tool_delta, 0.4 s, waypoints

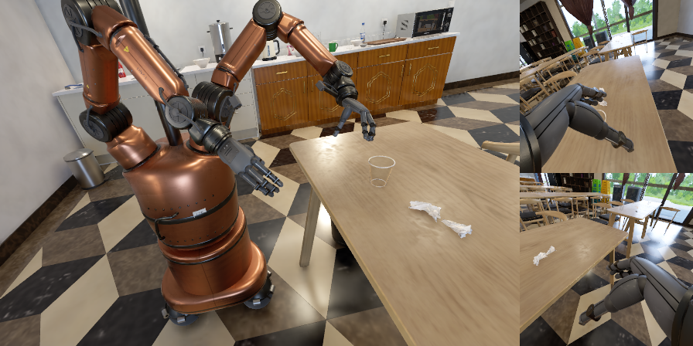R -15 273 453, 61 75 25, 32 6 -94, 81, tips 13 -10 103, 18 89 104, 3 90 105, -11 90 102. L 225 293 649, -35 82 -46, -65 15 75, 81, tips 13 10 103, 18 -89 104, 3 -89 105, -11 -90 102. Camera 1205, -7 51 86, 99 13 0

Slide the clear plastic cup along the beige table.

R563476646508550489500 L397472486521537466500
